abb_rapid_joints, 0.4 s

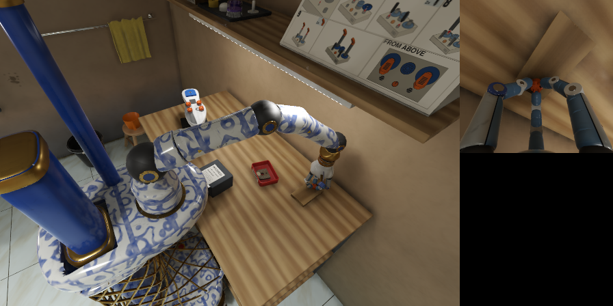R joints 16 69 -2 56 1 55 -115, 648 -180 33, 0 -1 -100, -14 99 -1, 17, tips 0 -16 146, 14 8 146, -15 8 146. Torso joints 592. Base. Camera 30 -457 807, 38 58 -72, 85 -53 1
MoveAbsJ [16.0,68.9,-1.9,56.1,1.5,54.8,-115.3], vmax, fine, tool0;
g_MoveTo 16.9;
Set_thumb [0.0,-16.2,146.2];
Set_index [13.7,7.9,146.0];
Set_middle [-15.0,8.5,145.9];
Set_torso [592.0];
Set_base [0.0,0.0,0.0];

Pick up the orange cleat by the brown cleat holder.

MoveAbsJ [16.0,67.8,-1.9,56.6,1.4,55.3,-115.3], vmax, fine, tool0;
g_MoveTo 1.9;
Set_thumb [0.0,-6.3,142.3];
Set_index [2.6,0.9,139.9];
Set_middle [-4.0,2.5,139.9];
